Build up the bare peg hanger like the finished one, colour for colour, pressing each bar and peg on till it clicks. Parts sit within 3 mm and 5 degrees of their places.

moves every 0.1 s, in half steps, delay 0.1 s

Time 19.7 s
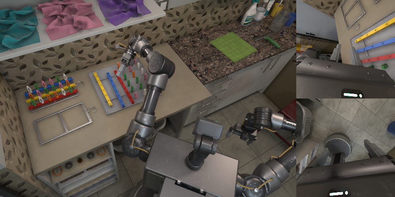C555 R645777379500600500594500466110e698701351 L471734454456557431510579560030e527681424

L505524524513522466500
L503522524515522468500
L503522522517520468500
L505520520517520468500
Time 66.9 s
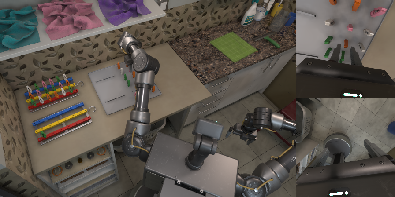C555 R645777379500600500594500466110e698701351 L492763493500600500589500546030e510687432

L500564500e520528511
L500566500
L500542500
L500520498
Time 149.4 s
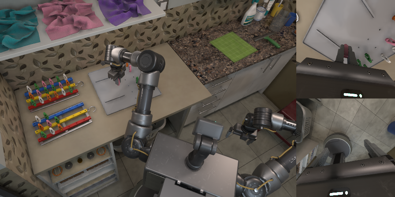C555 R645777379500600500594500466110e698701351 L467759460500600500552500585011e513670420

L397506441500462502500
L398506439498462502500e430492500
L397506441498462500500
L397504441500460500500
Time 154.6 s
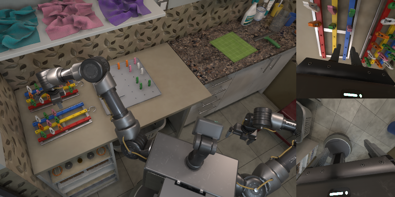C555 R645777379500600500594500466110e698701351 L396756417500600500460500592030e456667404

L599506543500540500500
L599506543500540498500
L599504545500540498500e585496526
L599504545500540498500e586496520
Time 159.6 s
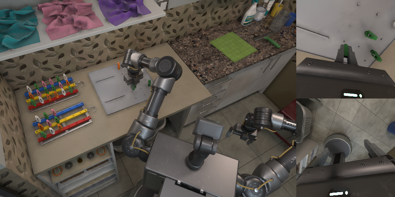C555 R645777379500600500594500466110e698701351 L491769460500600500581500559011e535679419

L417494452500460500500
L417494452500460500500e448480507
L415496452500460500500e444480507
L415496450498460500500e440484506
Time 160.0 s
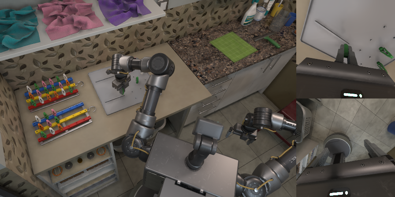C555 R645777379500600500594500466110e698701351 L474768450500600501561499579011e525676421

L415496450498460502500e440488506
L417496452500462502500
L417496452500462502500
L415496450500460500500
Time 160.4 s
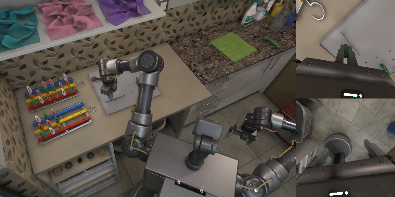C555 R645777379500600500594500466110e698701351 L457767439500600500537500593011e513672422

L415496450500460500500
L413496450500460500500
L415494452498460500500
L415494452498460500500e420490486
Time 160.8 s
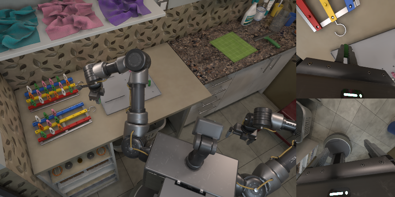C555 R645777379500600500594500466110e698701351 L443766430500600500514500599011e498671422

L417496452500462502500e420490482
L415496450500460502500
L415496452500460500500
L415496452500460500500
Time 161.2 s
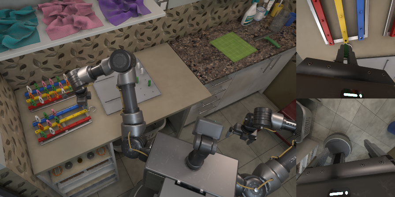C555 R645777379500600500594500466110e698701351 L424765419500600500483500599011e482669418

L415496452500462502500
L417496452500462502500
L425498456500466500500
L443508467500478500500
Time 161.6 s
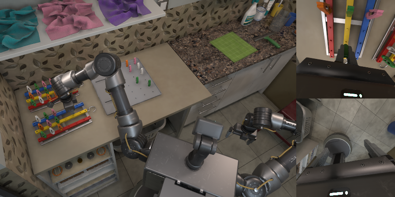C555 R645777379500600500594500466110e698701351 L407765409500600500456500590011e466669412

L465518479
L484514492
L496506498
L500500498
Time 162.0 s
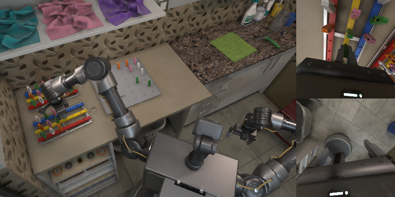C555 R644777379500600500594500466110e698701351 L398767404500600500448500585011e457671409

hold
hold
L500504500
L500508500
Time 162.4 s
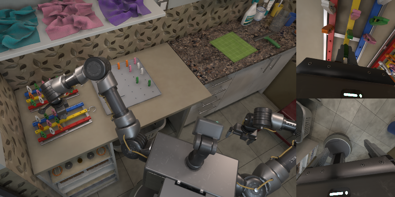C555 R645777379500600500594500466110e698701351 L398767404500600500448500585011e457671409

L500518500
L500526500e492510502
L500530500
L500534498
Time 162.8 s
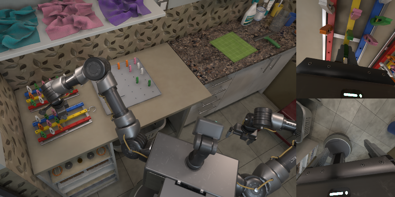C555 R645777379500600500594500466110e698701351 L398769404500600500448500585011e456672410

L500528498
L500524498
L500512498
L500498498
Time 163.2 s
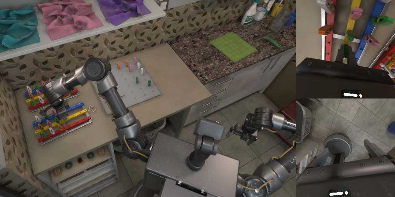C555 R645778379500600500594500466110e698701351 L398770404499600500448499586011e456673410

L500494498
hold
hold
hold
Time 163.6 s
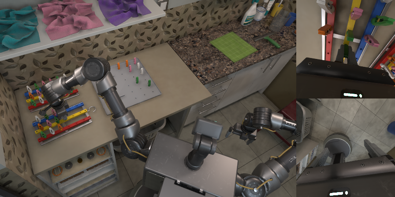C555 R644777379500600500594500466110e698701351 L398770404500600500448500585011e456673409

hold
hold
L500498500
L500500500500500500519
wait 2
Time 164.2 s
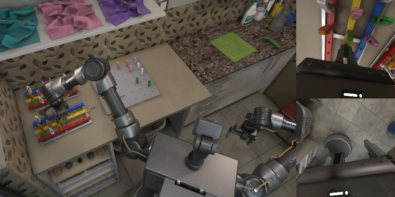C555 R644777379500600500594500466110e698701351 L398770404500600500448500585011e456673410

hold
hold
hold
L502496500
L502470500
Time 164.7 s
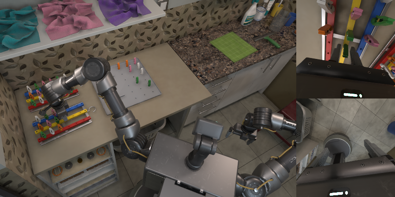C555 R645777379500600500594500466110e698701351 L398770404500600500448500585030e456673410

L502442500
L506428502
L514434506
L537458521500508500500
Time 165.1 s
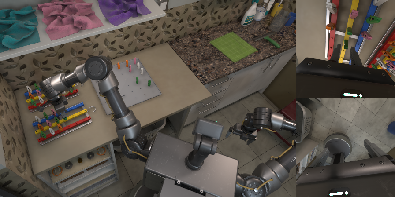C555 R645777379500600500594500466110e698701351 L398761404500600500448500585030e459668407

L563484538500516500500e564482518
L585500550500528500500
L595502554500536500500
L599504555500540500500
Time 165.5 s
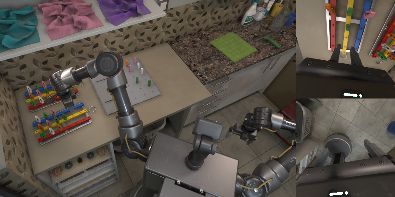C555 R644777379500600500594500466110e698701351 L412756412500600500460500592030e471664410

L599504555500540500500
L599506557500540498500
L597504555500540498500e586504514
L597504555500540500500e584504508
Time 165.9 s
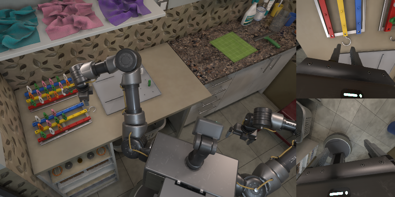C555 R645777379500600500594500466110e698701351 L432757424500600500487500599030e490666417

L597504555500540500500
L599504555500540500500
L597504555500540498500
L597504555500540498500
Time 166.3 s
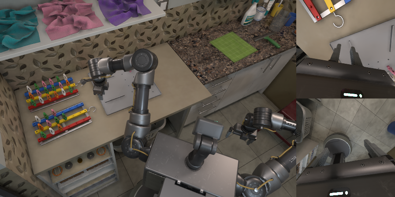C555 R645777379500600500594500466110e698701351 L451758435499600500515501599030e508667419

L597504557502540498500
L597504557502540500500e566512490
L599504557500540500500e560512488
L597504555500540500500
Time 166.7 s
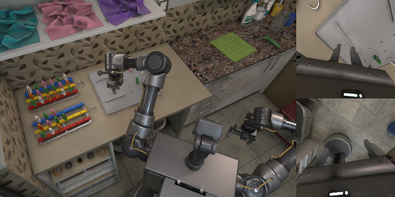C555 R645777379500600500594500466110e698701351 L470759447499600500542500591030e522670418

L597506555500540498500
L595504554500540498500
L595504556500540498500
L597504555502540500500
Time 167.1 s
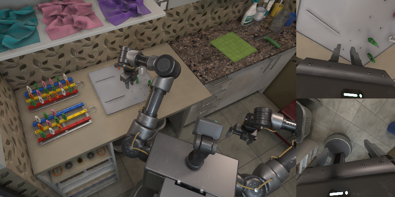C555 R645777379500600500594500466110e698701351 L490760458500600499566501575030e533674416

L597506555502538500500e528514495
L597504555502540498500
L591504552500538498500
L573510542500526500500
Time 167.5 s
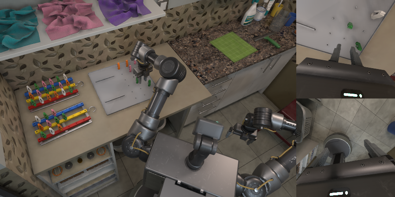C555 R645777379500600500594500466110e698701351 L509760469500600500584500554030e539677415

L553514531500514500500
L528510517
hold
hold
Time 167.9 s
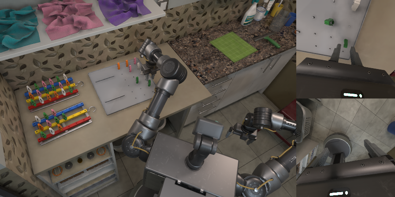C555 R645777379500600500594500466110e698701351 L519763475499600500589501546030e541681417

hold
L500500500
L500518500
L500548500
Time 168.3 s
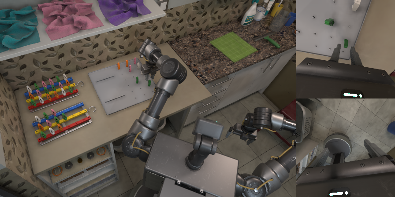C555 R645777379500600500594500466110e698701351 L519763475500600500589500546030e541681417

L500564500
L500554500
L500532500
L500514498
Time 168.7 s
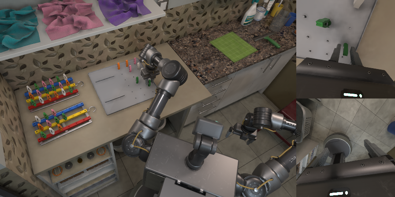C555 R645777379500600500594500466110e698701351 L519774475500600500589500546030e543687420

L500504500
L500502500
L500502500500500500470
L500500500
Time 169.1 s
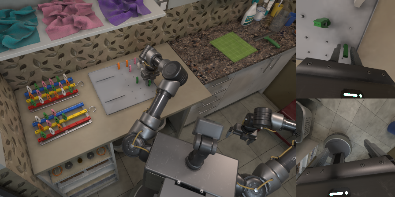C555 R645777379500600500594500466110e698701351 L519775475500600500589500546030e544688420

hold
hold
L500498500
L500490500
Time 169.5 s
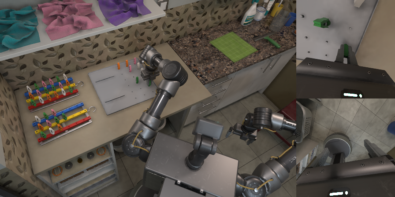C555 R645777379500600500594500466110e698701351 L519775475500600500589500546011e544688420

L496480498
L484472494
L468472485500498500500e486474492
L443480475500486500500
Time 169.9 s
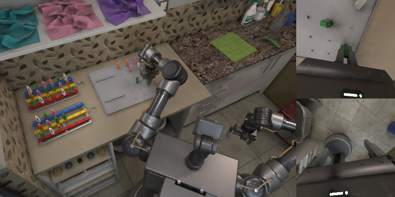C555 R645777379500600500594500466110e698701351 L517771474500600500589500546011e543686419

L419490464500472500500
L407494460500464500500
L405496460500462500500
L407496460500462500500
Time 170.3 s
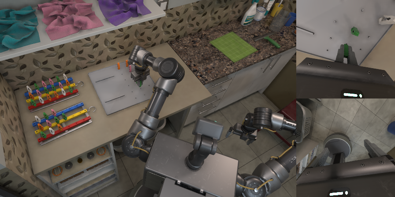C555 R645777379500600500594500466110e698701351 L501769467500600500578500562011e539682419

L407494460500460500500
L405494458498460500500e452480511
L407496458498460500500e448482511
L405496458500460502500e444484511
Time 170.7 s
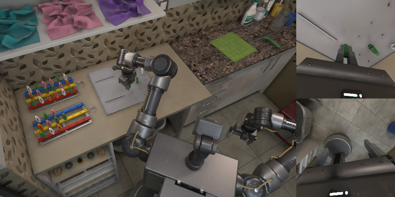C555 R645777379500600500594500466110e698701351 L482768458501600500559500581011e530678421

L407496460500460502500
L405494460500460502500
L407496460500462500500
L405496460500462500500
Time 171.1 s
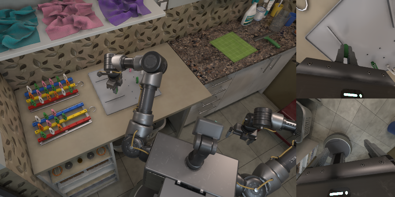C555 R645777379500600500594500466110e698701351 L464767450500600500534500594011e518676423

L407496458498460500500
L407496458498460500500
L407496460500462500500e420488496
L407496460500462502500e418488492
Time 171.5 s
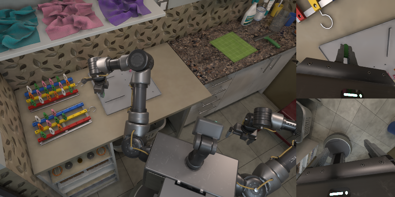C555 R645777379500600500594500466110e698701351 L445766441501600500507500600011e503674424

L405494460500460502500
L407496460500460500500
L407496460500460500500
L407496458500460502500
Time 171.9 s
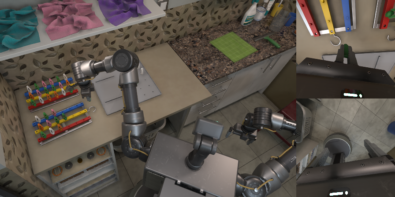C555 R645777379500600500594500466110e698701351 L426765433501600500479500598011e486672422

L407496460500462502500
L409496460500462500500
L417498464500466500500
L437508472500478502500
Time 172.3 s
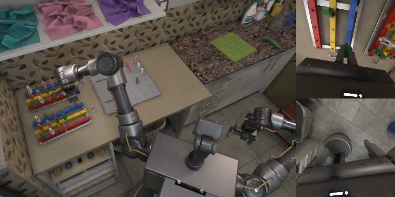C555 R645777379500600500594500466110e698701351 L410764425500600500457500590011e469672417

L460518483
L484516494
L496506498
hold
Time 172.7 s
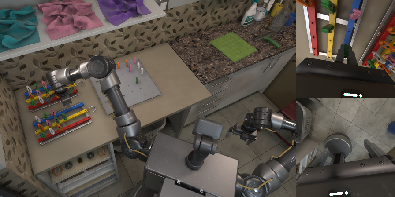C555 R644777379500600500594500466110e698701351 L400767421500600500448500585011e461674414

hold
hold
L500504502
L500510504
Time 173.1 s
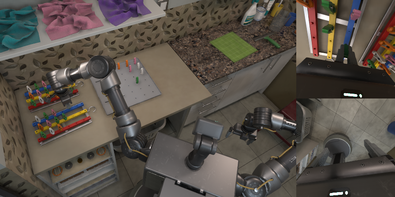C555 R645777379500600500594500466110e698701351 L400767421500600500448500585011e461674415

L500518502
L500526500
L500528500e492510502
L500532500e490512502
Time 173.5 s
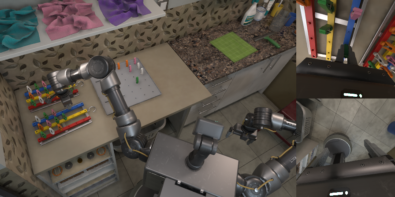C555 R645777379500600500594500466110e698701351 L400770421499600500448500586011e460676416

L500526500500500498500e492510502
L500524500
L500510500
L500496500
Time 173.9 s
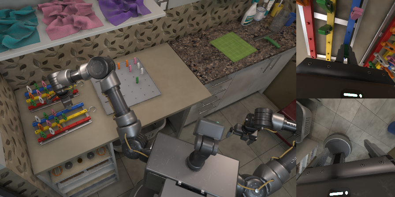C555 R645778379500600500594500466110e698701351 L400770421499600500448499586011e459676415

L500494500
hold
L502494500
L502494500
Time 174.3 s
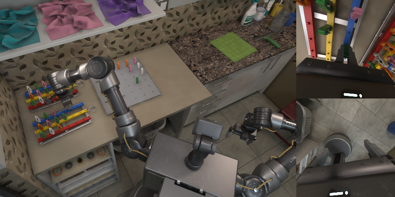C555 R644777379500600500594500466110e698701351 L400770421500600500448500586011e460676415

hold
hold
L502498500
L502500500500500500519
L502502500
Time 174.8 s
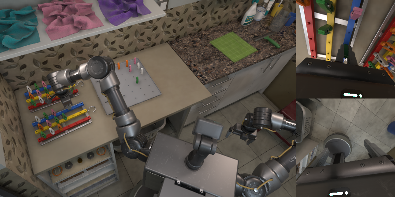C555 R644777379500600500594500466110e698701351 L400770421500600500448500586011e460676415

hold
hold
L500494500
L500468500
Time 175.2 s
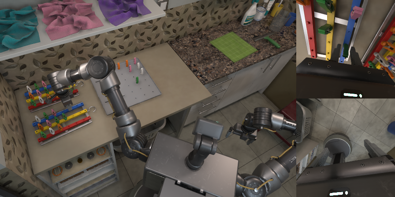C555 R645777379500600500594500466110e698701351 L400770422500600500448500586030e460676415

L500438500
L500418498
L500420498
L500450500
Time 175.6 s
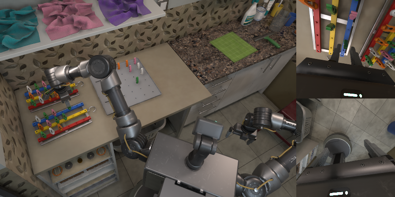C555 R645777379500600500594500466110e698701351 L400758422500600500448500586030e462670412

hold
L500500500
hold
hold
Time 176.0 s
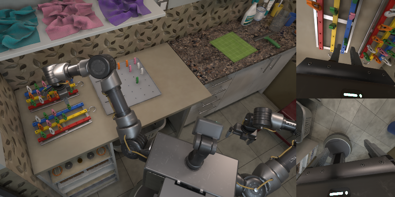C555 R644777379500600500594500466110e698701351 L400754422500600500448500586030e463667409

B504500496
B517500483
B532499467
R506504506 L506502510 B543498457
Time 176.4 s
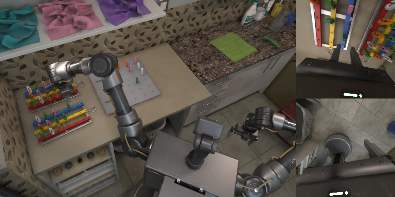C555 R646777379500600500593500464110e699701351 L402754425500600500450500586030e465667413

L510500512 B544498458
B534499469
B517500485
R492494492 L488500486
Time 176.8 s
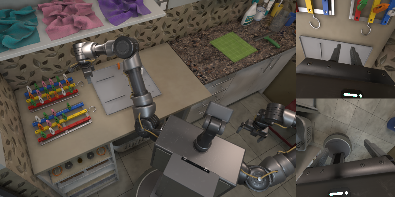C555 R663778385499600499588500453110e710701349 L427754462499600499461501592030e485667438

hold
hold
hold
hold
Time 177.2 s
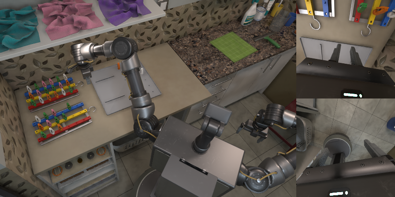C555 R661777384500600500588500453110e710701349 L425754459500600500460500592030e485667439

L500498500
hold
hold
hold
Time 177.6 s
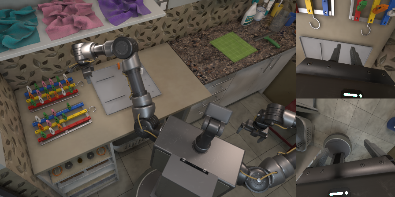C555 R661777384500600500588500453110e710701349 L425754460500600500460500592030e485667439

L516502518500502500500
L527504533500506500500
L535506541500518500500
L533506541500530500500
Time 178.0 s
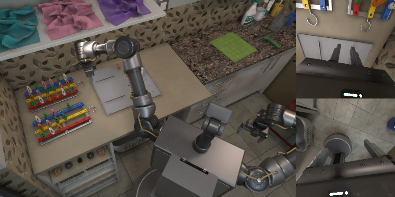C555 R662777384500600500588500453110e710701349 L429754464500600500463500593030e487668440

L531506539500536500500
L531504537500538500500
L531504537500538500500
L531504539500538500500
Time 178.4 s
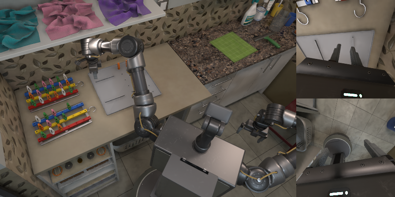C555 R662777384500600500588500453110e710701349 L434755471500600499484500599030e492670444

L533506539500538500500
L531506539500538500500
L531506539500538498500
L531504537502536498500
